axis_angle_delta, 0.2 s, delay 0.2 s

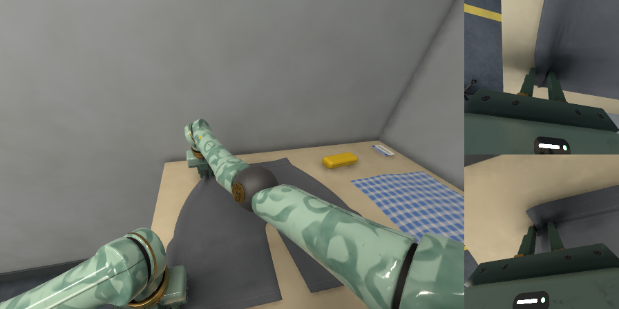R 712 -174 815, 16 -7 -99, -27 -96 3, 25. L 352 33 814, 0 -3 -100, -27 -96 3, 24. Base. Head -26 35. Camera 187 -38 1290, 73 -35 -58, -44 -90 0

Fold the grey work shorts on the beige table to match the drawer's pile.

right position: -0.1 -0.4 -0.4; rotation: -0.24 -0.96 -0.16 0.2; gripper: 1.9
left position: -0.1 -0.6 -0.2; rotation: -0.46 0.82 -0.33 0.6; gripper: 1.9
base: 0.0 0.0 0.0
